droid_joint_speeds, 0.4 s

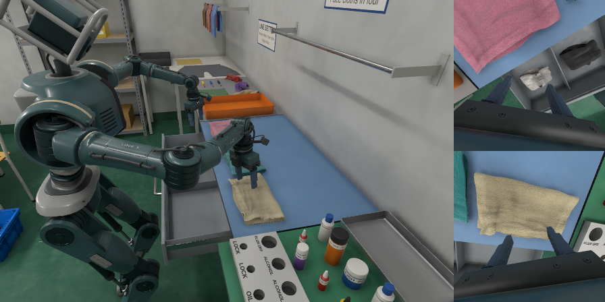R joints 80 26 -87 77 73 -88 27, 558 -147 895, 10 -10 -99, 40 -90 13, 70. L joints 90 73 -103 97 87 -74 -20, 444 418 889, 5 0 -100, -70 -72 -3, 70. Torso joints 396. Base. Camera 327 -861 1472, 18 83 -52, 98 -22 0

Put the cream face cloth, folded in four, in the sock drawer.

[-0.07, -0.15, 0.07, -0.39, 0.08, 0.02, 0.13, 0.37, -0.10, -0.41, 0.10, -0.62, 0.12, 0.05, 0.46, 0.36, 0.000, 0.000, 0.000, 0.000]
